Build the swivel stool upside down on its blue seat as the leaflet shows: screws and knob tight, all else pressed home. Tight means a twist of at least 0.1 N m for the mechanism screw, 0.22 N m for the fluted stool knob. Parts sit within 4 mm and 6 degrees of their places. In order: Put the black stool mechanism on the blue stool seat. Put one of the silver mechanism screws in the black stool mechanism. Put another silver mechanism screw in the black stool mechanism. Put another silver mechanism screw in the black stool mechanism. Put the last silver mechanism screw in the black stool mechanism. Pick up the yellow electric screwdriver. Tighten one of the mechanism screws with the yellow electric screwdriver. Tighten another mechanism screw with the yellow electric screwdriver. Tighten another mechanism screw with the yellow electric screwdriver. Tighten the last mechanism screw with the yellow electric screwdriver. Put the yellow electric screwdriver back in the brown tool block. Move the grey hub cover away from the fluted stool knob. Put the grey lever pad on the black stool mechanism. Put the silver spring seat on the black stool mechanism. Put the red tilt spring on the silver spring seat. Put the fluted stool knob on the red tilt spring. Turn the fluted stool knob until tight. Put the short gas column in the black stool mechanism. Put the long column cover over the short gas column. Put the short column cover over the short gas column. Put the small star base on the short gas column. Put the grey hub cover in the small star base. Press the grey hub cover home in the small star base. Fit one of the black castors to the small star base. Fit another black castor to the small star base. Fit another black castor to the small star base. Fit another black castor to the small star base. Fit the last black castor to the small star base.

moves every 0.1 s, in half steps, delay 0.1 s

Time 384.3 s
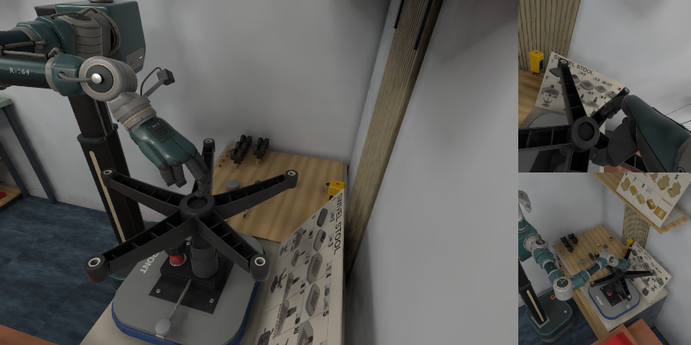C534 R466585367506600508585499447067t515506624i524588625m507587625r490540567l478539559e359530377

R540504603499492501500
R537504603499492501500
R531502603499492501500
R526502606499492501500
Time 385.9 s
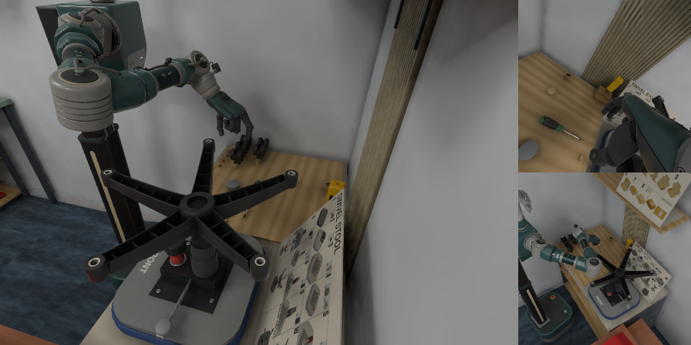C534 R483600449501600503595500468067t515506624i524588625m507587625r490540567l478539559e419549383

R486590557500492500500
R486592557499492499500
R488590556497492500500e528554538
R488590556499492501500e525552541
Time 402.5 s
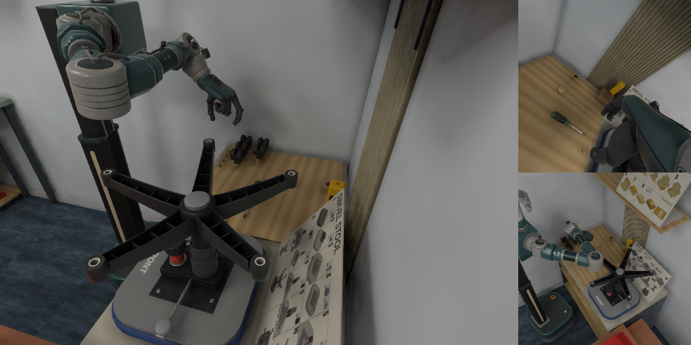C534 R475591458500600499597500474061t515509624i524584625m506585625r490541566l478539560e428545388

R502564593e572548575
R502570591e560556577
R502572588e551552578
R502572585
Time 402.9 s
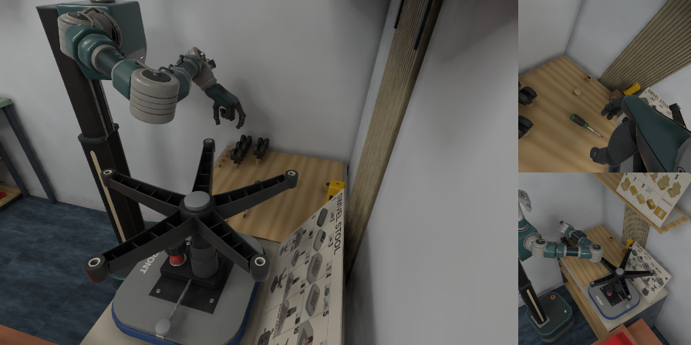C534 R476606480499600499597500474061t515509624i524584625m506585625r490541566l478539560e445555405

R502572585
R502574585
R502574585e519550581
R502574585e515544583
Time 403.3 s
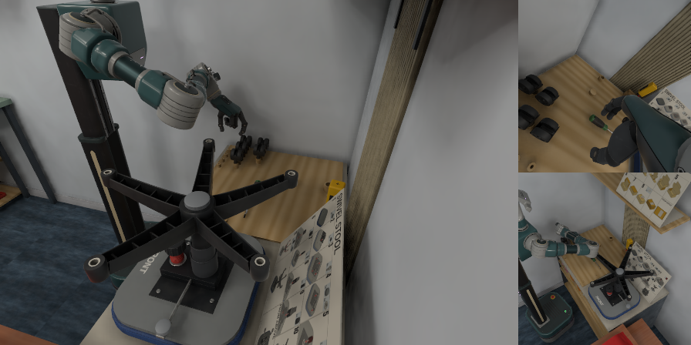C534 R477622498499600499597500474061t515509624i524584625m506585625r490541566l478539560e453567423

R502574582e507544579
R501574565e497542564
R500572543e491536543
R498566520e489530525
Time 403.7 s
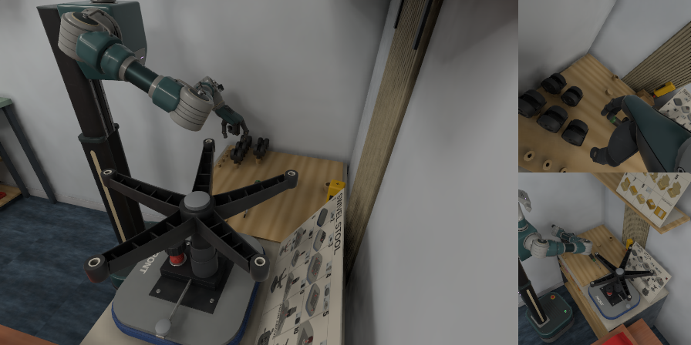C534 R478638515499600499597500474061t515509624i524584625m506585625r490541566l478539560e454576440

R497552506e489522509
R497530500
hold
hold
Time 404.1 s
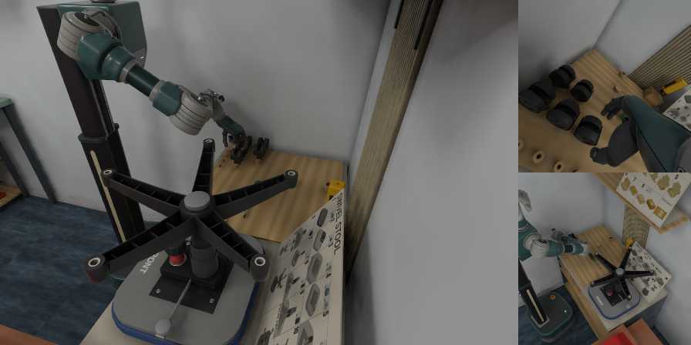C534 R478649517500600499597500474061t515509624i524584625m506585625r490541566l478539560e452581443

hold
hold
R504514501
R510528501501498499500
R506536503
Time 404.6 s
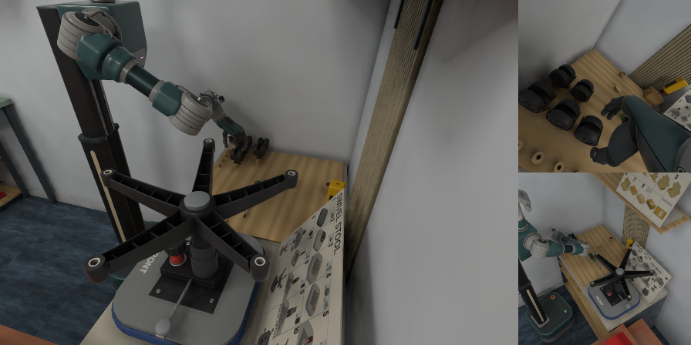C534 R478649517500600499597500474061t515509624i524584625m506585625r490541566l478539560e452581443

R501536501500500500500
R499530501
R499522501
R499510501
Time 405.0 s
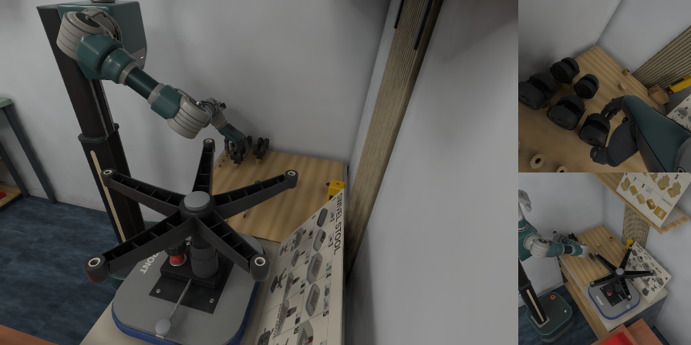C534 R479657517500600500597500475061t515509624i524584625m506585625r490541566l478539560e450585444

hold
hold
Rt500507500i500495500m500495500
hold
Ri500495500m500495500
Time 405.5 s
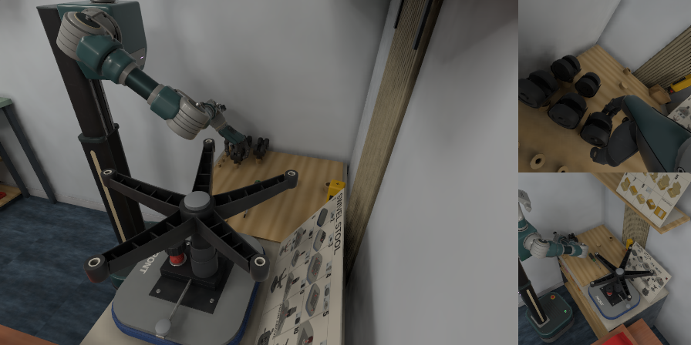C534 R479659517500600500597500475059t515510624i524584625m506584625r490541566l478539560e450585444

Rt500504500i500495500m500495500
Rt500504500i500495500m500495500
Ri500495500m500495500
Rt500499500i500495500m500495500
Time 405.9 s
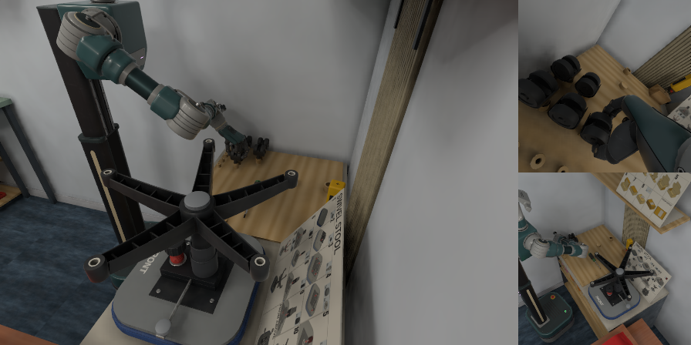C534 R479659517500600500597500475046t515516624i524577625m506578625r490541566l478539560e450585444

Rt501507499i500497499m500497499
Rt502523495i499490498m500491497r500500498l501500498
Rt504538488i498484496m499485494r500500497
Rt504540486i498481495m499482493l501500497
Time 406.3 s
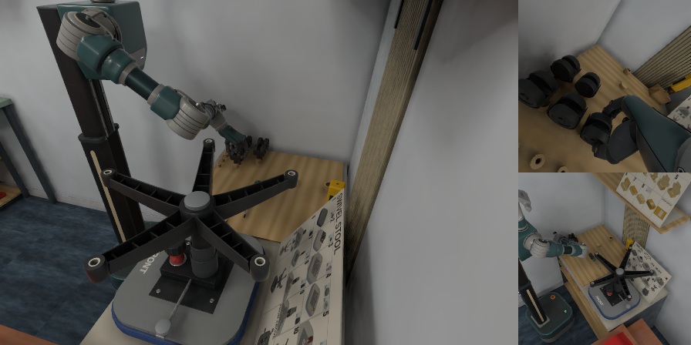C534 R479659517500600500597500475041t515518624i524574625m506574625r490541565l479539559e450585444

Rt504540486i498479495m499480493r500500497
Rr500500497l501500498
Rl500500498
R497486503r500500497l500500498e507488498
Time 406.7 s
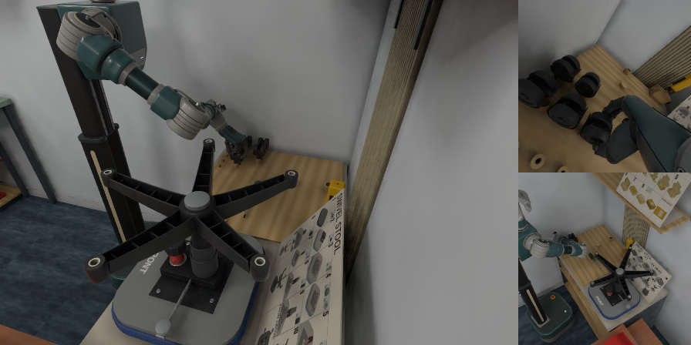C534 R479659517500600500597500475039t515519624i524574625m506574625r490541561l479539556e450585444

R497460503e514480494
R501432496r500501497l500501498e517470483
R501412484e518460471
R505406464e516454452
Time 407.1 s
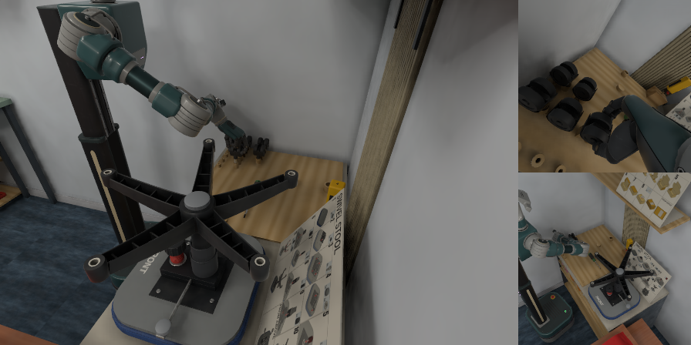C534 R479652517500600500597500475039t515519624i524574625m506574625r490541559l479540554e452582443

R508414440t503540485r500501498l500501498e507452432
R510426420e497450417
R511432413e486450410
R511436410e479448409
